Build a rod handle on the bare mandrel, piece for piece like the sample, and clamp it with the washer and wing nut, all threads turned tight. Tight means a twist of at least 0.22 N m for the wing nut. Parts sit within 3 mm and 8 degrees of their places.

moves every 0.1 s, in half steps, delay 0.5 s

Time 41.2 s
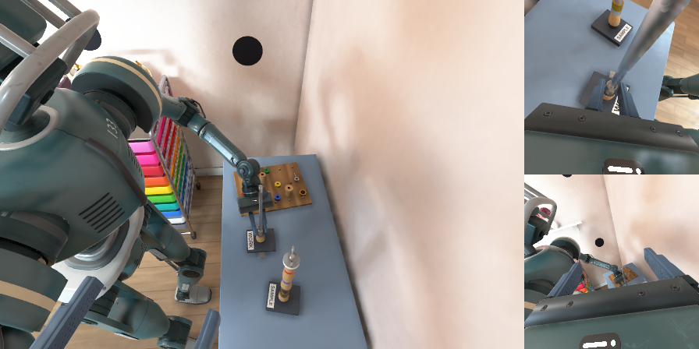C551 R476569271524508597597500476110e435634214 L501708359518571432404500474027e435649442

L494500527
L491500552500500500506
L507498576
L532496585500498500500
L558494580500496500500
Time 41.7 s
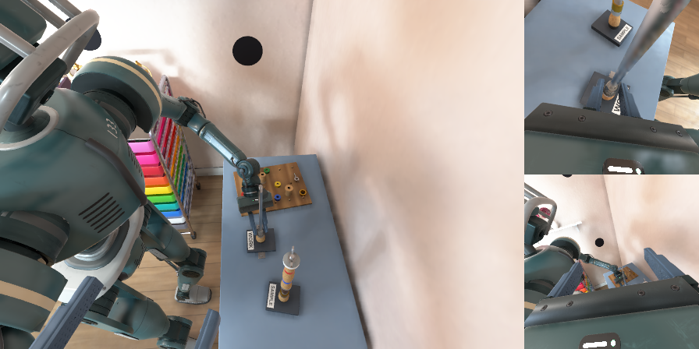C551 R476569271524508597597500476110e435634214 L501708359519571432404500474027e435649443

L576494572500496500500
L584494567502496501500
L583492564502496501500
L582492566500496500500
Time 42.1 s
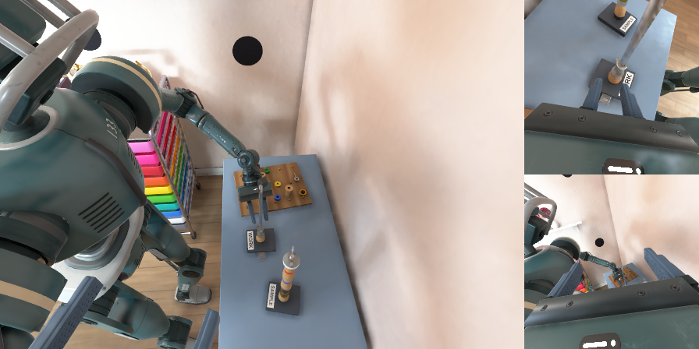C551 R476569271524508597597500476110e435634214 L502707372519571432404500473033e433644448

L581494568500496500500
L583498569502494501500
L577504563
L556516546
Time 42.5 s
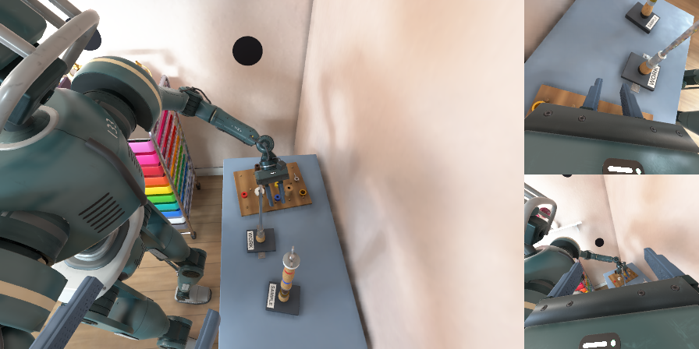C551 R476569271524508597597500476110e435634214 L521705390521571433405500470033e441642447

L534528529501498498500
L515526513
L502516504502498501500
hold
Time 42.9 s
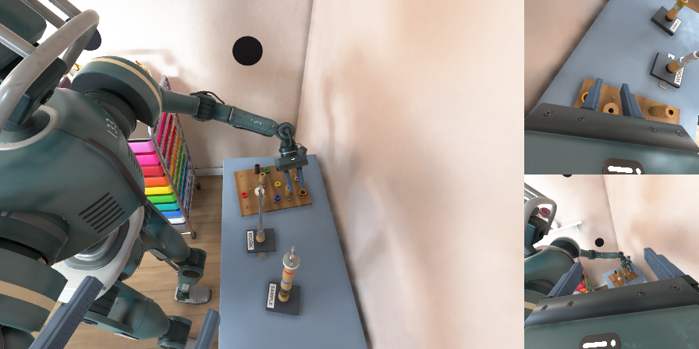C551 R476569271524508597597500476110e435634214 L537705403523571433405499467033e451643442

hold
hold
L502524501
L502546501
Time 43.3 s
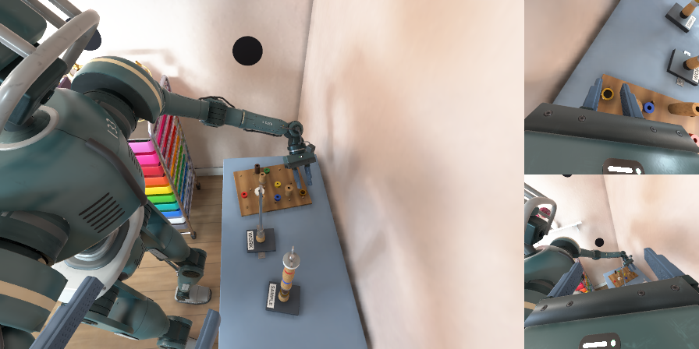C551 R476569271524508597597500476110e435634214 L544709408524571433406500467033e461643434

L501548498
L498540499
L498526499
L500512500
hold
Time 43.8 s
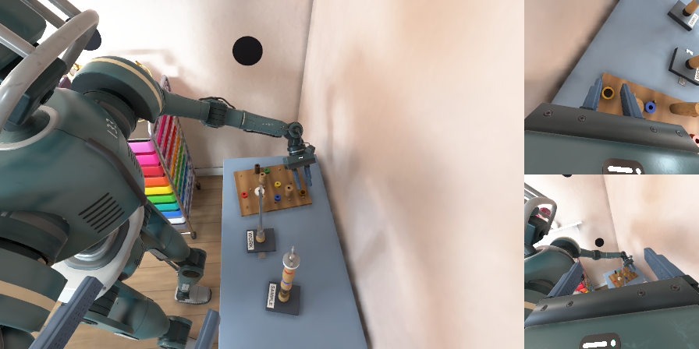C551 R476569271524508597597500476110e435634214 L544713408524571434406500466033e464644430

hold
L502498501500500500467
hold
L500500500
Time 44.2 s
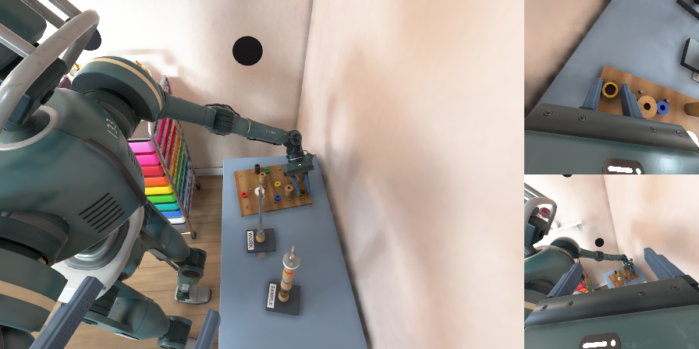C551 R476569271524508597597500476110e435634214 L544720408524571434406500466033e468645425

hold
hold
hold
L502474501
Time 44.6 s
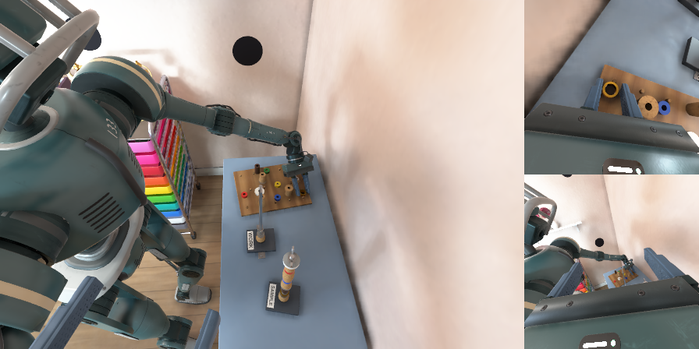C551 R476569271524508597597500476110e435634214 L544721408524571434406500466027e469644424

L500446500
L489428491
L479420481
L468418468498502499500e441486558
L458418457498504499500
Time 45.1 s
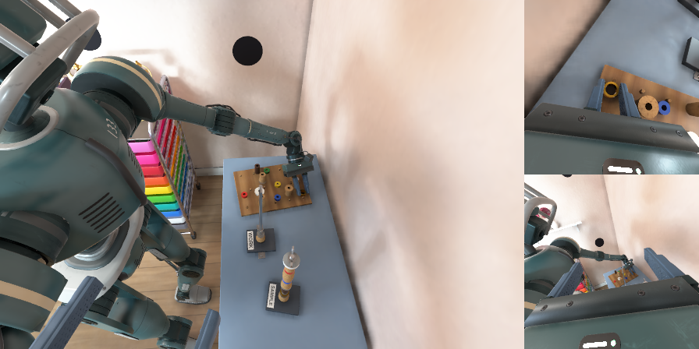C551 R476569271524508597597500476110e435634214 L544721408524571434406500466026e469644424

L453420454
L449420452498504499500
L449420452
L451420453
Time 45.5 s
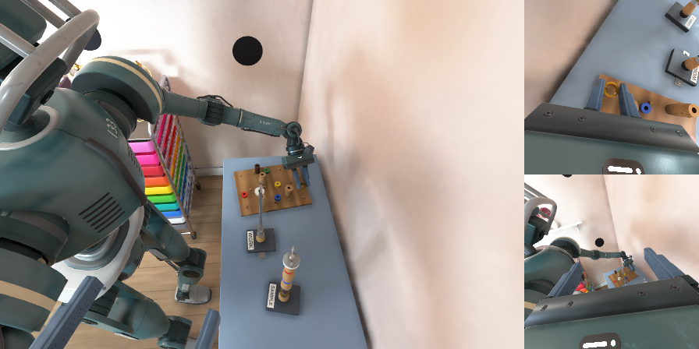C551 R476569271524508597597500476110e435634214 L541704406524572434406500466026e454642441

L451422453497504501500
L451422453
L453420454498504499500
L451422453
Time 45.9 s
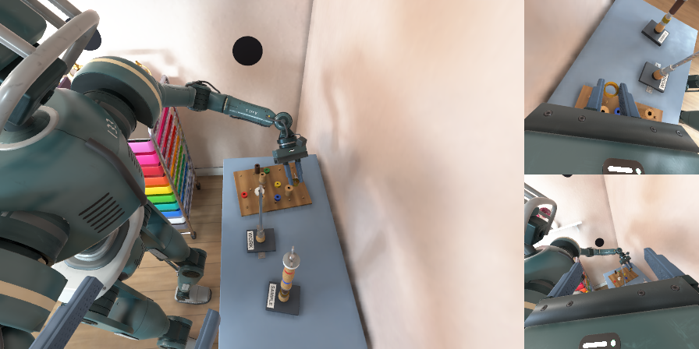C551 R476569271524508597597500476110e435634214 L529686396523571434405501468026e444634452

L451422453499504502500
L451420453
L452422456
L453424457498502499500
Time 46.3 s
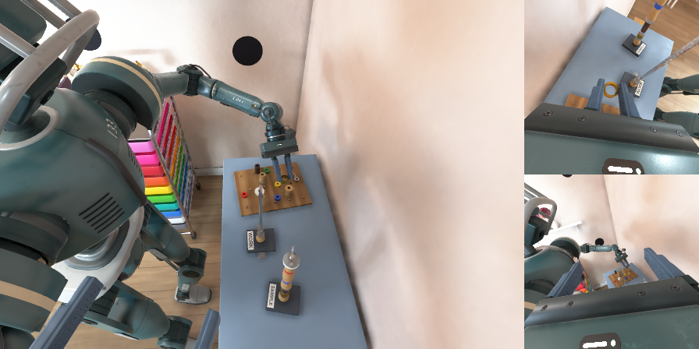C551 R476569271524508597597500476110e435634214 L518669385521571433405500470026e440624458

L461440464498504499500
L475460476
L486476485
L492486491
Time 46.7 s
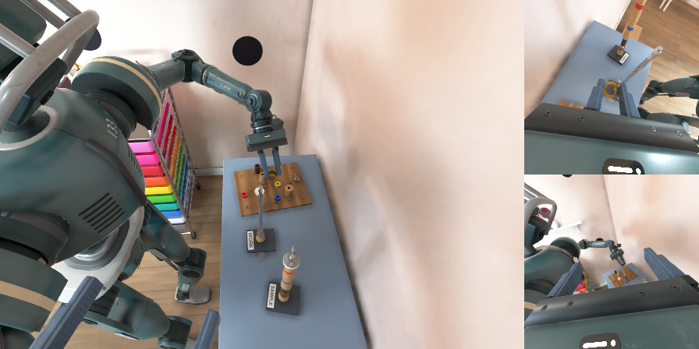C551 R476569271524508597597500476110e435634214 L507652375520571433404500472026e439614462

L496492495
hold
hold
hold
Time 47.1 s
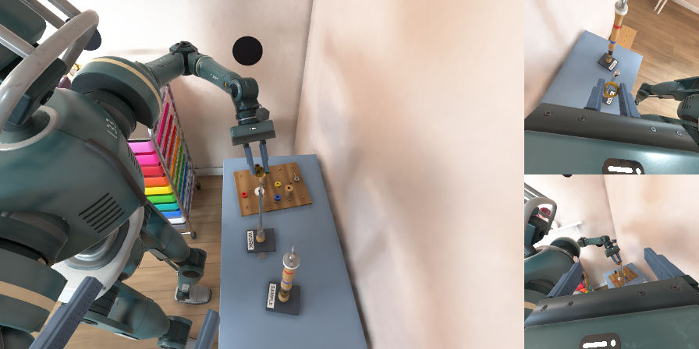C551 R476569271524508597597500476110e435634214 L499641369519571432404500473026e440612462

hold
L503502490
L506502478
L509500468
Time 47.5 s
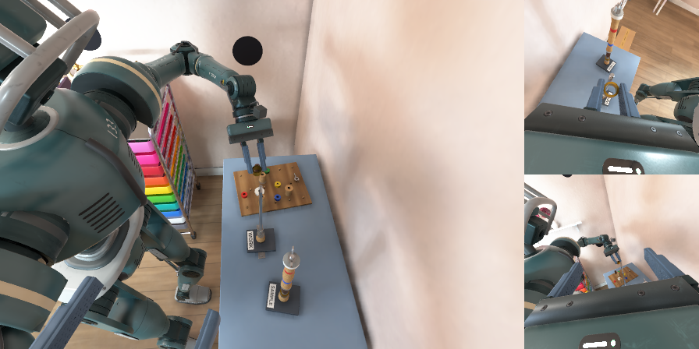C551 R476569271524508597597500476110e435634214 L498639368519571432404500474026e440612462

L510502467
L509502473
L506502482
L503506490
L502512497
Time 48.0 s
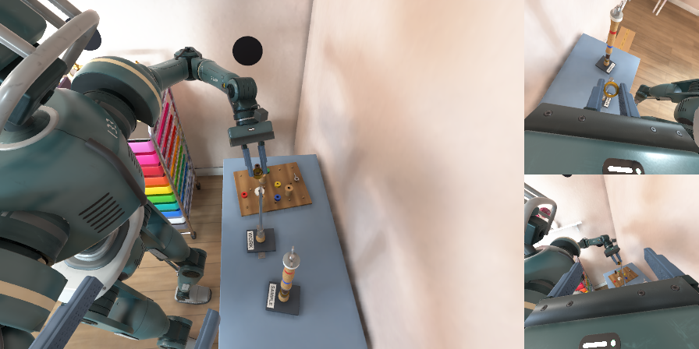C551 R476569271524508597597500476110e435634214 L499639363519571432404500474026e445618459

L500532500
L499556502
L499582502
L500600500
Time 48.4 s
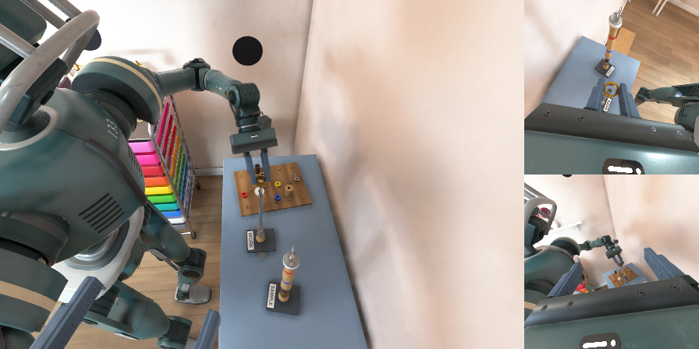C551 R476569271524508597597500476110e435634214 L501640359519571432404500473026e449623455

L500604500
L500604500
L500606500502500501500
L499606502
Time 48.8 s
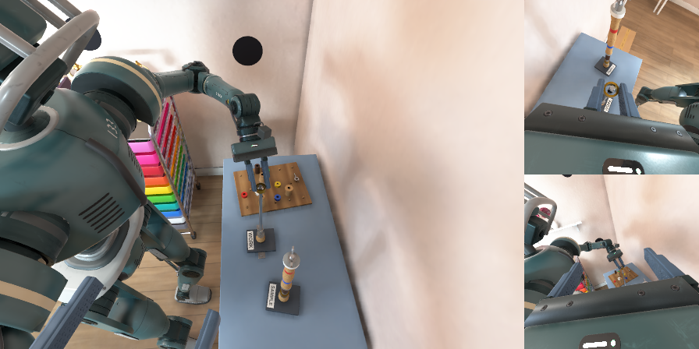C551 R476569271524508597597500476110e435634214 L501649359519571432404500473026e447625455

L499604502
L500598500
L498576499
L497548501
